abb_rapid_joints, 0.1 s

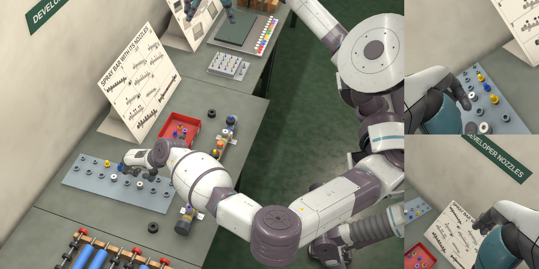R joints 147 47 -62 105 83 -108 54, 682 -194 501, 0 0 -100, 100 0 0, 119, tips 21 -14 152, 30 130 154, 6 130 155. L joints 139 46 -110 99 65 -48 52, 876 171 79, 7 -2 -100, -97 24 -7, 12, tips 24 -35 133, 26 -80 136, 9 -55 93. Torso joints 269. Base. Camera 605 1161 1398, 4 -68 -73, -99 -10 4
T_ROB_R: MoveAbsJ [147.0,46.7,-62.1,105.0,82.6,-107.8,54.4], vmax, fine, tool0;
T_ROB_R: g_MoveTo 119.0;
T_ROB_R: Set_thumb [21.3,-13.6,151.9];
T_ROB_R: Set_index [29.9,129.6,153.6];
T_ROB_R: Set_middle [5.7,130.3,154.5];
T_ROB_L: MoveAbsJ [139.4,46.2,-110.4,98.9,65.2,-47.5,51.9], vmax, fine, tool0;
T_ROB_L: g_MoveTo 11.8;
T_ROB_L: Set_thumb [24.1,-35.4,132.7];
T_ROB_L: Set_index [26.2,-80.4,135.7];
T_ROB_L: Set_middle [8.9,-54.7,93.0];
Set_torso [269.1];
Set_base [0.0,0.0,0.0];

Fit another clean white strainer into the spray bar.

T_ROB_R: MoveAbsJ [147.2,46.6,-62.1,104.8,82.7,-107.9,54.3], vmax, fine, tool0;
T_ROB_R: Set_thumb [21.2,-13.5,151.9];
T_ROB_R: Set_index [30.0,129.5,153.6];
T_ROB_L: MoveAbsJ [138.0,46.4,-111.4,98.1,63.9,-45.3,51.6], vmax, fine, tool0;
T_ROB_L: g_MoveTo 11.9;
T_ROB_L: Set_thumb [24.1,-35.2,132.7];
T_ROB_L: Set_index [26.2,-80.5,135.6];
T_ROB_L: Set_middle [8.9,-54.7,93.1];
Set_torso [267.3];
Set_base [-0.1,-0.2,0.0];
